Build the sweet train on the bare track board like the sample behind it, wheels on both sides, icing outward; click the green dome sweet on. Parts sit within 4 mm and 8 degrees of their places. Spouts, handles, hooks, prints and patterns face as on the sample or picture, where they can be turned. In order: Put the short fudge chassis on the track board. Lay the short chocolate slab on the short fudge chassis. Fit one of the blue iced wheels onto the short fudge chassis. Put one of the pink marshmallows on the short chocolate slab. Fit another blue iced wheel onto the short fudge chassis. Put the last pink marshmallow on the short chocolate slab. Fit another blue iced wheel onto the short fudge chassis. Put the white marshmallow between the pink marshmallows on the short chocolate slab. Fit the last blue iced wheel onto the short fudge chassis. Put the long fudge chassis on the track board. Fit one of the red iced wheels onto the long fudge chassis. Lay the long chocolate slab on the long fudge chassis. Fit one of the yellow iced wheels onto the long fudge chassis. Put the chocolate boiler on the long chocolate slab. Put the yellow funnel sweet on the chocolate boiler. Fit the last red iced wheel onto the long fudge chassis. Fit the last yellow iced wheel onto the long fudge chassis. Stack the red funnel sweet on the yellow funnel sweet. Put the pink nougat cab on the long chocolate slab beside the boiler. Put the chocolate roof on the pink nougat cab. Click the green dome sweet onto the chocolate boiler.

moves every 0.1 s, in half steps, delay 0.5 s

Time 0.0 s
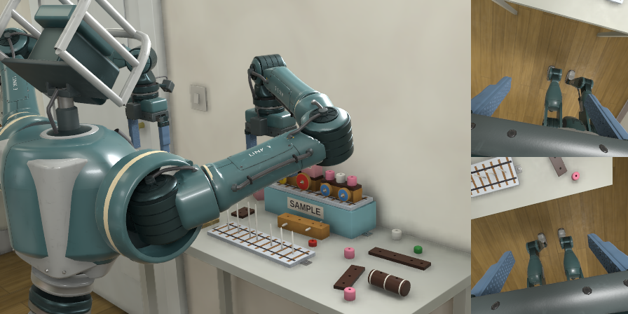C517 R515612596500600501567501426110e536576526 L444609633501600499568499426110e369545639

hold
B502501500
B506505499
B513511497
B520517495
B526522494
B531526493
B536530493
B540533492
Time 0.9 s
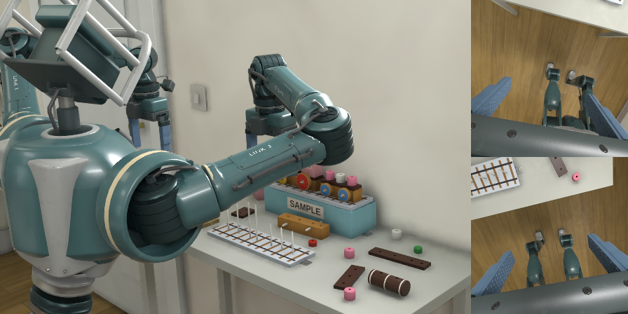C517 R515612599500600501567501425110e536576529 L445608635501600500567499426110e370545643

B543535491
B545537490
B546538490
B546538490
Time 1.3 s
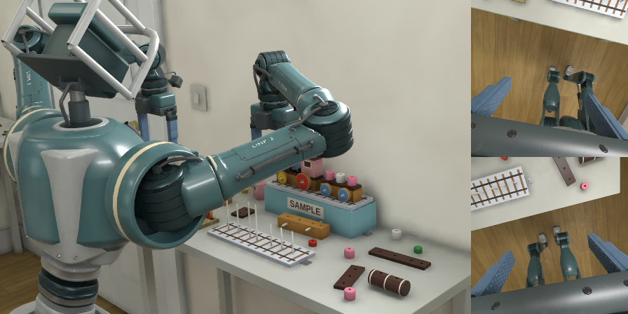C517 R519612613500600501565501424110e538576542 L449608651501600499566499425110e374545659

B544537490
B542535491
B539532492
B536529492
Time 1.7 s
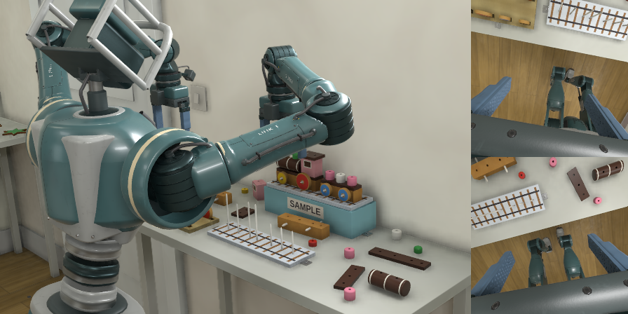C517 R525612634500600501563501422110e542576563 L456608674501600499564499423110e381545684

B531526493
B526521494
B519516496
B513511497
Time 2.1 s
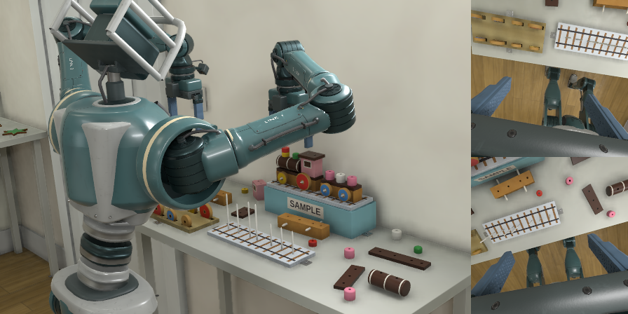C517 R531612654500600501561501421110e546576582 L463609696501600499562499421110e389545708

B506506499
hold
hold
hold
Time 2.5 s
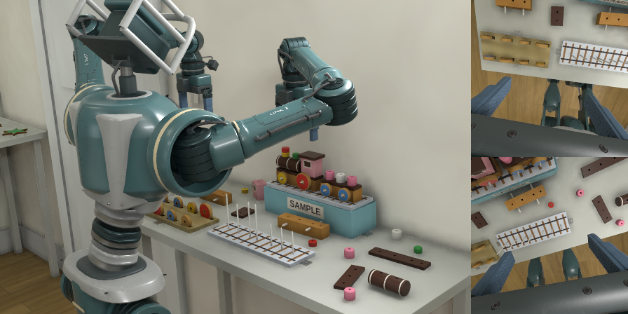C517 R535612667500600501560501420110e549576595 L468609710501600499560499420110e394545723

hold
hold
hold
hold
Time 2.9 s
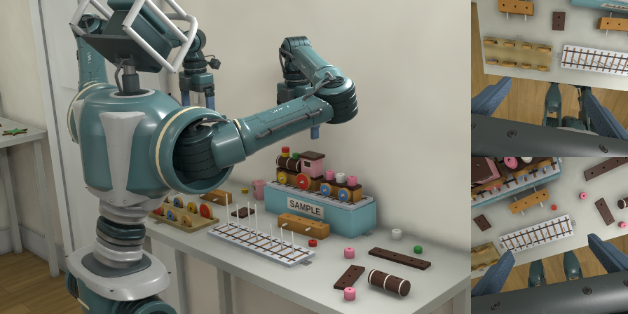C517 R535612668500600501560501420110e549576596 L468608711501600499560499420110e395545725

hold
L497500506
L494498517501500499500
L490494531502500496500e477506499
L484492545503500494500e466510499
L475492556504502493500e458516499
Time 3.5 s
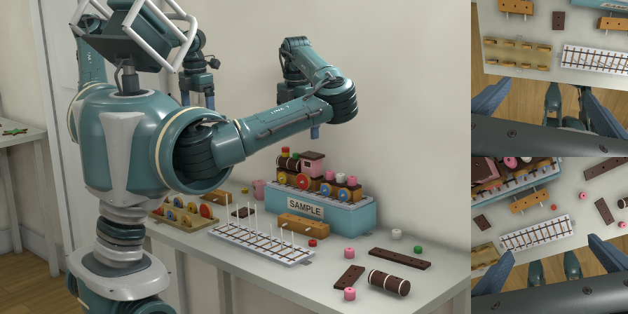C517 R535612668500600501560501420110e549576596 L468609711501600499560499420110e395545725

L467494567506502492500e448524500
L461498575506504492500e442530499
L452502580504506493500e441540501
L448510582504508493500e439550502
